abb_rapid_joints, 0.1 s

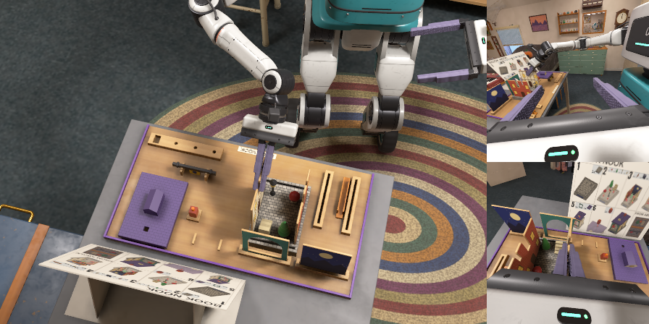R joints 75 47 -76 92 -141 66 62, 688 -298 169, 73 -13 -67, -18 -98 0, 5. L joints 17 42 -2 126 114 -72 143, 364 82 296, 6 -98 -21, -99 -8 7, 128. Torso joints 339. Base. Camera 1368 -264 1550, -47 -5 -88, -7 100 -2
T_ROB_R: MoveAbsJ [74.9,47.3,-76.1,92.1,-140.8,66.2,61.7], vmax, fine, tool0;
T_ROB_R: g_MoveTo 4.6;
T_ROB_L: MoveAbsJ [17.2,41.7,-2.3,125.5,113.5,-72.0,143.0], vmax, fine, tool0;
T_ROB_L: g_MoveTo 128.0;
Set_torso [339.0];
Set_base [0.0,0.0,0.0];

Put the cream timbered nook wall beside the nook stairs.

T_ROB_R: MoveAbsJ [74.4,47.2,-76.2,92.0,-141.4,65.8,62.0], vmax, fine, tool0;
T_ROB_R: g_MoveTo 0.0;
